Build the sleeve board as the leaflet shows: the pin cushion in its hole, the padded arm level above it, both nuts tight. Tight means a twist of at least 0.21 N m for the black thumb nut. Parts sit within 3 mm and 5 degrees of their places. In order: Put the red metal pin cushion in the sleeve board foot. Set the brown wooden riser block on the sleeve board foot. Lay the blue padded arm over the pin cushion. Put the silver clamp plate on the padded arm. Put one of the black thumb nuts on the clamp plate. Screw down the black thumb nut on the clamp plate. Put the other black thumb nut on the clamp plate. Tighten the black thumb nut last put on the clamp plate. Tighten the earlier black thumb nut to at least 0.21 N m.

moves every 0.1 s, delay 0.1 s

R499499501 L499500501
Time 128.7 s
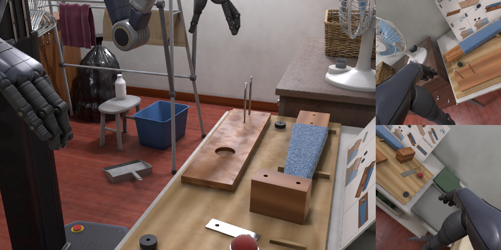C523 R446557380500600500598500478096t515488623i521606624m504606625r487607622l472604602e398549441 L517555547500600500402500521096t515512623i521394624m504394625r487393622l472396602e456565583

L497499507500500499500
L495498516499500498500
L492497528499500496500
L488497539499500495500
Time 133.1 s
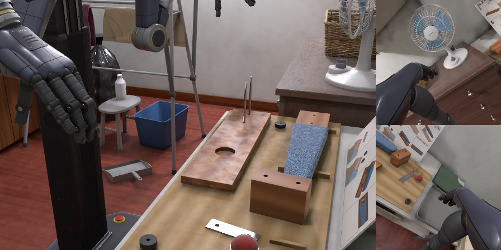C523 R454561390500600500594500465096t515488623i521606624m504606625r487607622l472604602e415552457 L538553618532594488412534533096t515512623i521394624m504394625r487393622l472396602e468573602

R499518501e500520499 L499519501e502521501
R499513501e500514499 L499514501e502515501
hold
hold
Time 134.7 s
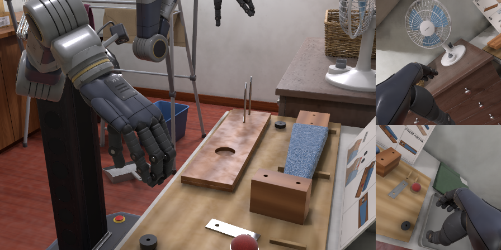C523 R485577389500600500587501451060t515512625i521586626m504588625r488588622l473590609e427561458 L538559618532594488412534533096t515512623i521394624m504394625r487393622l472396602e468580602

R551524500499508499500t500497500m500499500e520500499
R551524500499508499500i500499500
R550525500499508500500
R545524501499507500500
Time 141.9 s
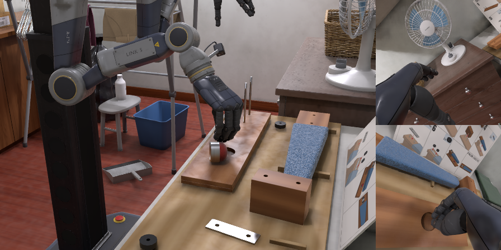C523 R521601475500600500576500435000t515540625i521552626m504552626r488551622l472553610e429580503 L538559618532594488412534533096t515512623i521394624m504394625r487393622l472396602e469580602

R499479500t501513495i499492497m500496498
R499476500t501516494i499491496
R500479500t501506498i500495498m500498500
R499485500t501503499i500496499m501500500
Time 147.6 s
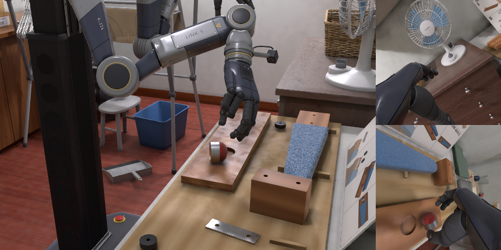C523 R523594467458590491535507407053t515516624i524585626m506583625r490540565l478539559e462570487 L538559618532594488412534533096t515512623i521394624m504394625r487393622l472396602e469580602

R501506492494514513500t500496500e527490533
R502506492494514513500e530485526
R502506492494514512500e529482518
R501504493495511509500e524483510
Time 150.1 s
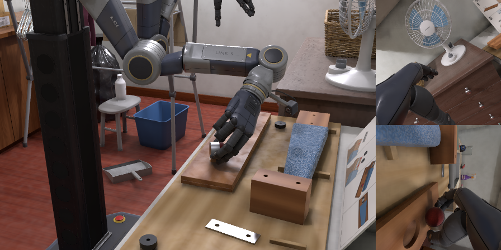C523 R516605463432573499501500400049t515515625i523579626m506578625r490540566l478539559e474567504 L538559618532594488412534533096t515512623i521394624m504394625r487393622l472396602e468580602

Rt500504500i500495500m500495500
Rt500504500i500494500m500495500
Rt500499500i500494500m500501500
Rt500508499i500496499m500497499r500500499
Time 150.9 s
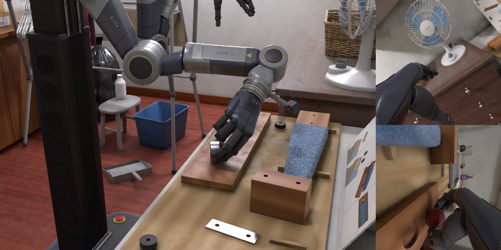C523 R516605462432573499501500400039t515519624i524573625m506573625r490540564l479539558e474567504 L538559618532594488412534533096t515512623i521394624m504394625r487393622l472396602e468580602

R499490500i499487497l500500498
R499489499r500500497l500500498
R499490499e502499504
R499494500r500501497l500501498
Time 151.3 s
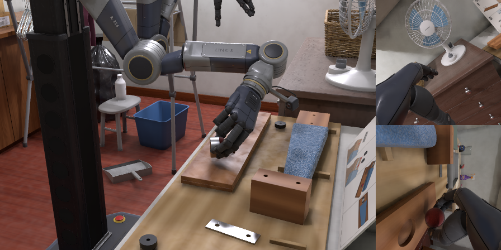C523 R516602462432573499501500400038t515519624i524572626m507572625r490540561l479540555e474566504 L538559618532594488412534533096t515512623i521394624m504394625r487393622l472396602e468580602

hold
R499499500t502524494r500501498l500501498
hold
R499499500500500499500r499501498l500501498
R498499500501499493500
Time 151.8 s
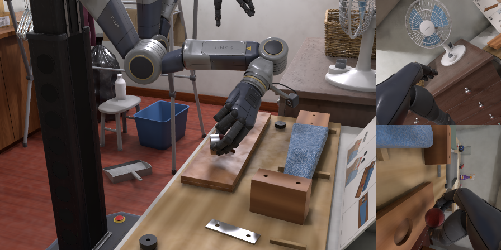C523 R516601462432573499501500400038t515519624i524572625m507572625r490541557l478541552e474566505 L538559618532594488412534533096t515512623i521394624m504394625r487393622l472396602e469580602

R497499500503498487500
R495499500504497483500
R494499499504496480500
R494498499504495479500
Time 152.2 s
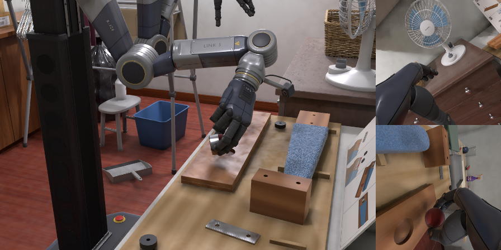C523 R516601462445583500504503400038t515519624i524572625m507572625r490542556l478542551e468570506 L538559618532594488412534533096t515512623i521394624m504394625r487393622l472396602e469580602

R495498499504495479500
R495499499504496479500
R495500499505496479500
R494500499505496479500
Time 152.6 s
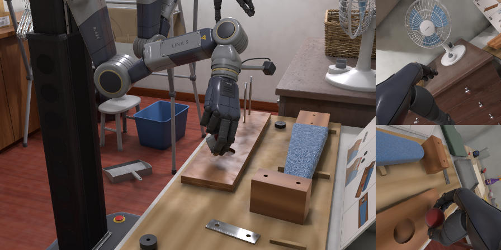C523 R515601462478597504514507401038t515519624i524572625m507572625r490542556l478542551e451577507 L538559618532594488412534533096t515512623i521394624m504394625r487393622l472396602e469580602

R494500498504496478500
R494501498504496478500
R495501499504496479500t503524494i498488497r500501500
R495501499504495479500
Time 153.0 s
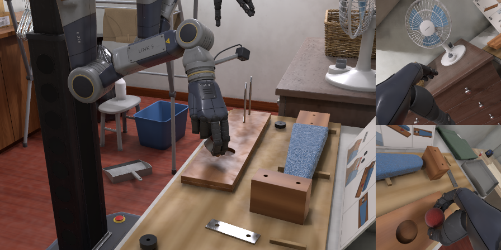C523 R515602462506599509522508403038t515519624i524572625m507572625r490542556l478542551e438580508 L538559618532594488412534533096t515512623i521394624m504394625r487393622l472396602e469580602

R495501499504495479500
R495502499505496478500
R496502500505496478500
R496502499504496479500
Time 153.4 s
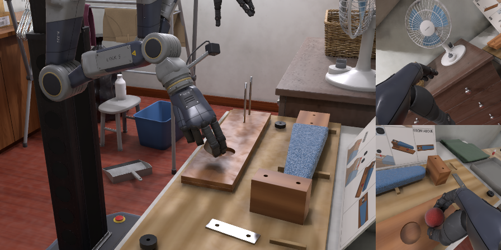C523 R514602462539590518531505405038t516519624i524572625m507572625r490543556l478542551e415578511 L538559618532594488412534533096t515512623i521394624m504394625r487393622l472396602e469580602

R496503499504496479500
R496503499504496482500
R496504499503497486500
R497507499501499492500
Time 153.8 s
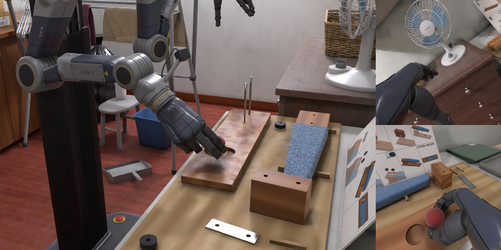C523 R514602461561575526538501408038t516519624i524572625m507572625r490543556l478542551e404575513 L538559618532594488412534533096t515512623i521394624m504394625r487393622l472396602e469580602

R497510499500500497500
R498507500
hold
hold
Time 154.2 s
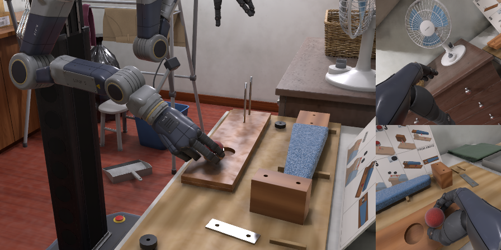C523 R513606461565572527538500408038t516519624i524572625m507572625r490543556l478542551e403574513 L538559618532594488412534533096t515512623i521394624m504394625r487393622l472396602e469580602

hold
R499501501
R500503501
R500504500
R499504500
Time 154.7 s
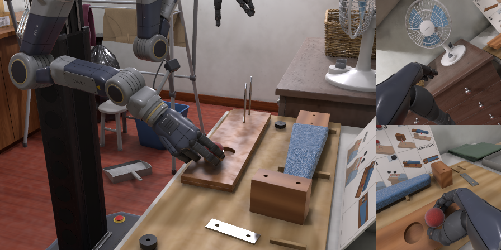C523 R513607461564572527538500408038t516519624i524572625m507572625r490543556l478542551e403574513 L538559618532594488412534533096t515512623i521394624m504394625r487393622l472396602e469580602

hold
hold
Rt501518496i499491498m499491497
Rt500506499i500497499m500497499
Rt500499500i500501500m500501500
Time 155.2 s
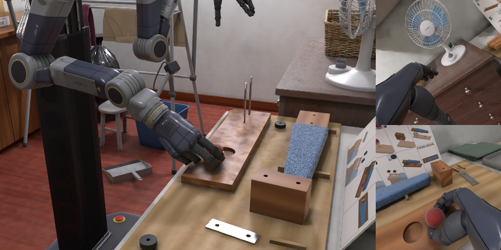C523 R513607461564572527538500408039t516519624i524573625m507572625r490543556l478542551e403574513 L538559618532594488412534533096t515512623i521394624m504394625r487393622l472396602e469580602

Rt500498500i500502500m500502500
Rt500498500i500504500m500504500
Rt500497500i500504500m500505500
Rt500493500i500507500m500510500r500499502l500498504
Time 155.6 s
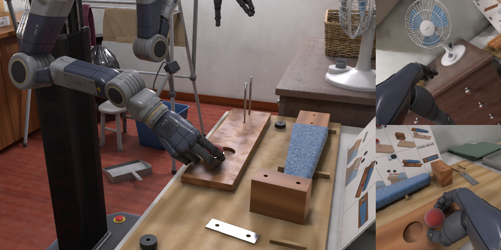C523 R513607461564572527538500408044t516516624i524576625m507575625r490543556l478542551e403574513 L538559618532594488412534533096t515512623i521394624m504394625r487393622l472396602e469580602

R500500500500499501500t499495500m499510500r500498506l500499503
R501499500496496505500t499498500m499509500r500499504l501498506
R501498501493493510500l501500503
R502497501491491513500m499503501r500500502l500500503
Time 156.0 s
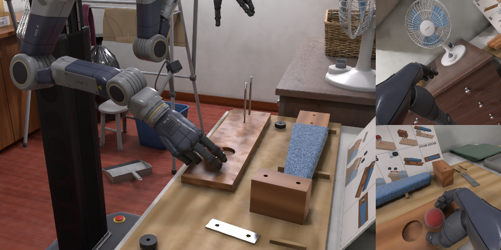C523 R513608461559576526542498409057t515511624i524582625m506585625r490541561l478540556e404574512 L538559618532594488412534533096t515512623i521394624m504394625r487393622l472396602e469580602

R503497501489490514500m500498501l500500502
R503497501489489515500m500496500r500500502
R502497502489489515500r500500502
R502497502489490515500r500500502l501500501
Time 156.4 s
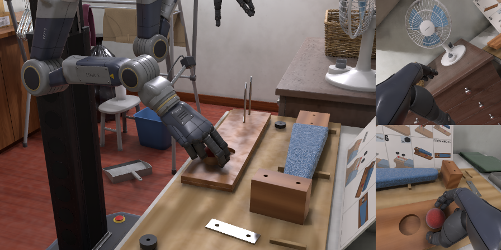C523 R514607461538590521556496418056t515511624i524582625m506584625r490541563l478540558e411577511 L538559618532594488412534533096t515512623i521394624m504394625r487393622l472396602e469580602

R502497502489490515500r500500502
R503497502489489515500
R502498502489489515500r500499501l500499501
R502498502491491513500r500499501
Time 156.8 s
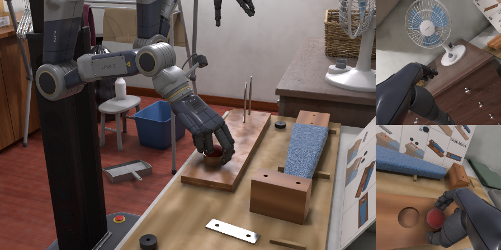C523 R514607462514599509570497428056t515511624i524582625m506583625r490541565l479540559e420579509 L538559618532594488412534533096t515512623i521394624m504394625r487393622l472396602e469580602

R501498502492493511500
R501499502495496506500
hold
hold
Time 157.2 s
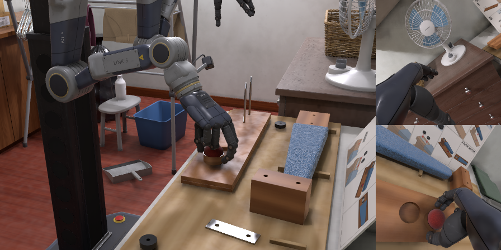C523 R514606462500600500576500435056t515511624i524582625m506583625r490540566l478539560e426580509 L538559618532594488412534533096t515512623i521394624m504394625r487393622l472396602e469580602

hold
R499499500t500505500i500495500m500495500
hold
R499499500500499500500i500495500m500495500
Rt500504500i500495500m500495500
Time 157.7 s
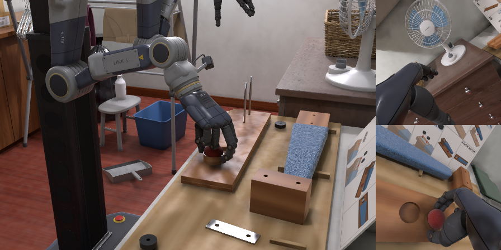C523 R514606462500600500576500435047t515516624i524577625m506578625r490540566l478539560e426580509 L538559618532594488412534533096t515512623i521394624m504394625r487393622l472396602e469580602

R499499500500500500500t500504500i500495500m500495500
Rt500504500i500495500m500495500
Rt500499500i499500500m500495500
Rt500501500i499499500m501500500
Rt500509498i499496499m500498499r500500499l501501499
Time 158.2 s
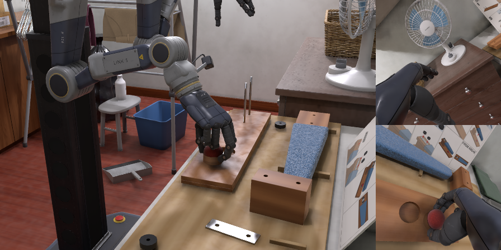C523 R514606462500600500576500435041t515517625i524573626m506573625r490540566l478539560e426580509 L538559618532594488412534533096t515512623i521394624m504394625r487393622l472396602e469580602

R499499500t501517497i499493499m500496498r500500497l501500497
R501495503500498500500t501519496i499491498m500493497
R503490506500495500500t501517497m500492498r500500497l501500497
R506493512500491500500i499489498r500500497l501500497
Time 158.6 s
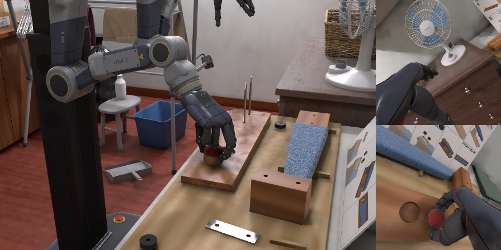C523 R514605462500600500577500436039t515519624i523573625m506573625r490540563l479539557e427580509 L538559618532594488412534533096t515512623i521394624m504394625r487393622l472396602e469580602

R508498516500487500500i499490498
R510501518500484500500t502517497r500500497l500500498
R510501518501484500500r500501497l500500498
R509501516501487500500
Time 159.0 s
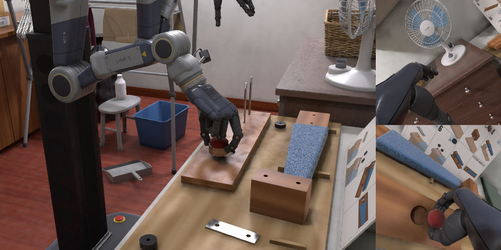C523 R518604468500600500587500451039t515519624i524573625m506573625r490540560l479539555e428580509 L538559618532594488412534533096t515512623i521394624m504394625r487393622l472396602e469580602

R507500513500490500500r500501498l500501498
R504500507500494500500
hold
Rr500501499l500501499
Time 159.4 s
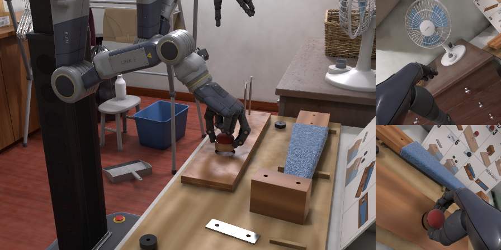C523 R522604474499600500594501466039t515519624i524573625m506572625r490541557l479540552e430580509 L538559618532594488412534533096t515512623i521394624m504394625r487393622l472396602e469580602

hold
hold
R498503500500500499500r499501499l500501499
R498506500
R499506500
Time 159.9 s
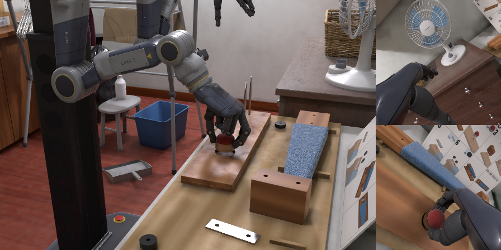C523 R521605474500600500594500465039t515519624i524573625m506572625r490542556l478541551e429580509 L538559618532594488412534533096t515512623i521394624m504394625r487393622l472396602e469580602

R500505500
R500505500
R499505500
hold
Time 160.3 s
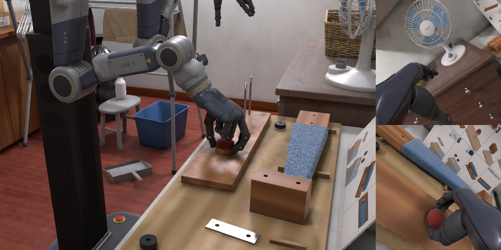C523 R521608474500600500594500465039t515519624i524573625m506572625r490542556l478542551e428580509 L538559618532594488412534533096t515512623i521394624m504394625r487393622l472396602e469580602

hold
hold
R499500500t501509499i500495499m500496499
Rt500501500i500499500m500499500
Rt500499500i500502500m500502500
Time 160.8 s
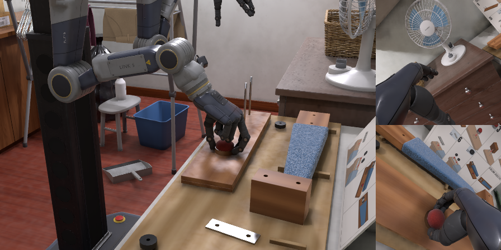C523 R521608474500600500594500465039t515519624i524573625m506573625r490542556l478542551e428580509 L538559618532594488412534533096t515512623i521394624m504394625r487393622l472396602e469580602

Rt500498500i500503500m500503500
Rt500497500i500504500m500504500
Rt500492500i500508500m500508500r500499502l500499501
Rt500486500i500512500m500511500r501497503l501498505
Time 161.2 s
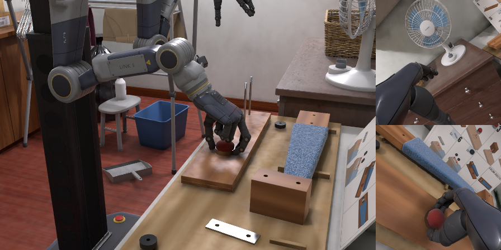C523 R521609474500600500594500465048t515515624i524578625m506578625r490542556l478541551e428580509 L538559618532594488412534533096t515512623i521394624m504394625r487393622l472396602e469580602

Rt500486499i500509500m500509500r500499506l500499504
Rt500494500i500506500r500499504l501498504
Rt500501500i500502500m500502500r500500503l501499504
R499496500r500500502l501499504
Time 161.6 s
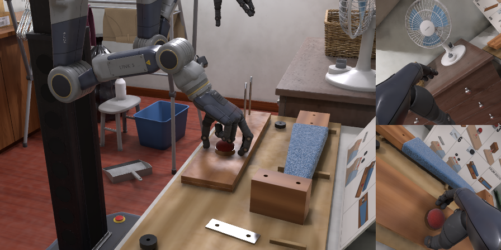C523 R521609474500600500594500465068t515504624i524588625m506587625r490540562l479539556e427580509 L538559618532594488412534533096t515512623i521394624m504394625r487393622l472396602e469580602

R499489500r500500502
R499482500r500500502
R499477500r500500502
R499476500r500500502l500500501
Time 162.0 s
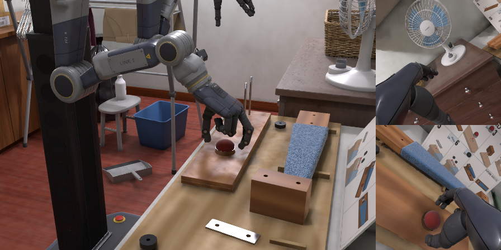C523 R521603474500600500594500465067t515506624i524588625m506587625r490540564l479539559e429580509 L538559618532594488412534533096t515512623i521394624m504394625r487393622l472396602e469580602

R499480500
R499487500
hold
Ri500499500
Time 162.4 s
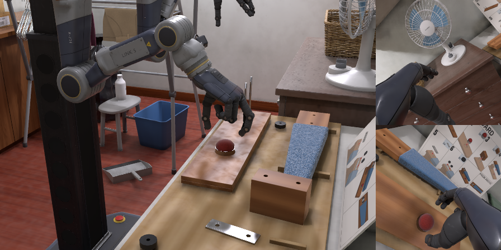C523 R521596474500600500594500465067t515506624i524588625m506587625r490540566l479539560e433580509 L538559618532594488412534533096t515512623i521394624m504394625r487393622l472396602e469580602

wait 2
Ri500501500
Rt500497501i499505501m500503501r500500503
Rt500490501i498512501m499509501r499501523l502496510
Rt500485499i497512500m498515500r497524550l500507535
Rt500486498i498512498m498515500r496553551l495538547
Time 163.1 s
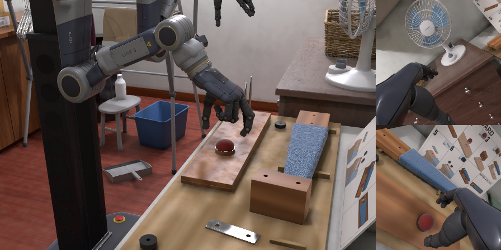C523 R521596474500600500594500465081t515499626i523597627m506593626r490538580l480536566e433580509 L538559618532594488412534533096t515512623i521394624m504394625r487393622l472396602e469580602

Rm499511499r498565530l491565531
Rr500540507l493557508
Rr501517498l499526496
Rr501507499l500510495
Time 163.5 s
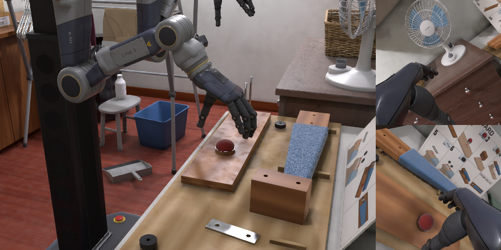C523 R521596474500600500594500465096t515488623i521605624m504607625r487602622l472599605e433580509 L538559618532594488412534533096t515512623i521394624m504394625r487393622l472396602e469580602

R500497499t500509501i500491501m500495500r500497499l500495502
R502491494t500517501i500484501m500488500r500489500l500490504
R505487487500502500500t500516501m500488500l500492504
R507488481500510500500t500513500i500489500m500488500r500488500l500493503
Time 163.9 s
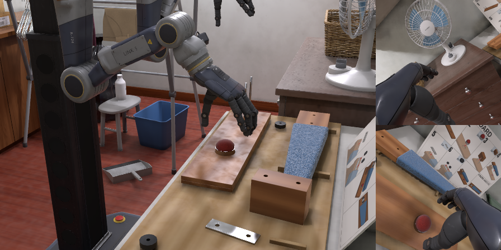C523 R522594472500600500594500465081t515500624i521593625m504598625r488596622l472593608e435580509 L538559618532594488412534533096t515512623i521394624m504394625r487393622l472396602e469580602

R508492477500520500500i500495500m500488500r500489500l500494501
R509494474500528500500t500505500i500495500m500490500r500496500e525496504
R511494472499532500500i500497500m499495500r500496500e530494505
R512495469499534500500t500504500i500498500m499500500e534491503
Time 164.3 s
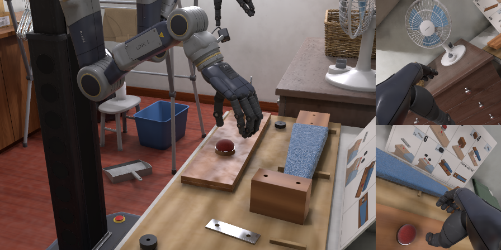C523 R526590461500600501578500437060t515510624i521585625m504585625r488586622l472586609e446579509 L538559618532594488412534533096t515512623i521394624m504394625r487393622l472396602e469580602

R513496465499534500500t500511500i500495500m500499500e538488501
R514497462500534500500t500499500i500499500
R515497461500534500500t500497500
R514496462499535500500i500502500
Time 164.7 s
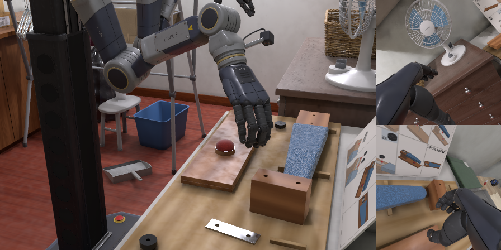C523 R533589446500600501536501407053t515514624i521582625m504584625r488584622l472586609e462573510 L538559618532594488412534533096t515512623i521394624m504394625r487393622l472396602e469580602

R513497464499535500500
R512498467499534500500t500499500
R511499470499532500500
R509499474499528500500
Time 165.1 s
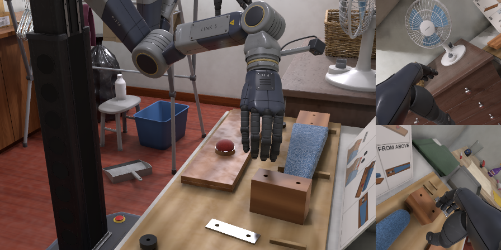C523 R539588431500600501486501401058t515511624i521583625m504584625r488584622l472586609e481562504 L538559618532594488412534533096t515512623i521394624m504394625r487393622l472396602e469580602

R508501477499521499500
R506505482499511499500
R504507486
R501505493
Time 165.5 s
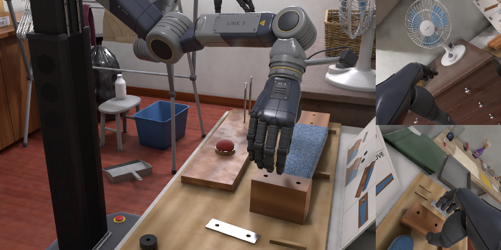C523 R542590422500600500461500408058t515511624i521583625m504584625r488584622l472586609e490550495 L538559618532594488412534533096t515512623i521394624m504394625r487393622l472396602e469580602

R500501498
R499500501500500500500
R499499501
R499500501
R500507501
